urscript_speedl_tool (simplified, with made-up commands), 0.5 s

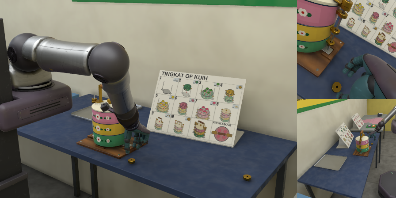R -70 592 1270, -15 98 8, 52 1 86, 43, tips 15 18 124, 24 76 125, 6 76 125, -10 40 66, -21 39 60. Base. Camera 659, 0 30 95, 100 1 0

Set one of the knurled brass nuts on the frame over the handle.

speedl(in_tool([-0.002, -0.001, 0.015, -0.01, 0.02, 0.00]), a=5)
rq_move(139)
set_thumb([0.000, 0.000, 0.000])
set_index([0.000, 0.000, 0.000])
set_middle([0.000, 0.000, 0.000])
set_ring([0.000, 0.000, 0.000])
set_little([0.000, 0.000, 0.000])
set_base([0.000, 0.000, 0.000])
